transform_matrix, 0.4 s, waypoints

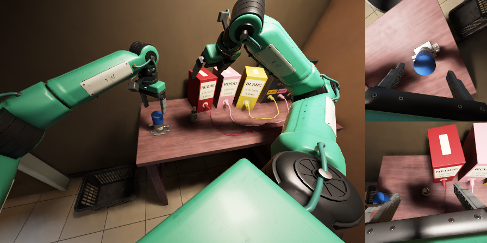R 468 -401 284, 59 -12 -80, -20 -98 0, 110. L 549 -189 151, 0 -1 -100, 89 46 0, 86. Head -34 43. Camera 123 -49 472, 60 -41 -69, -56 -83 0
right matrix: 0.782 -0.196 0.592 0.468 -0.154 -0.981 -0.120 -0.401 0.604 0.003 -0.797 0.284; gripper: 0.110
left matrix: -0.458 0.889 0.000 0.549 0.889 0.458 -0.007 -0.189 -0.006 -0.004 -1.000 0.151; gripper: 0.086
head: -0.593 0.751

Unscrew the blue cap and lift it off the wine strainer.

left matrix: -0.458 0.889 -0.001 0.548 0.889 0.458 -0.007 -0.189 -0.006 -0.004 -1.000 0.142; gripper: 0.083
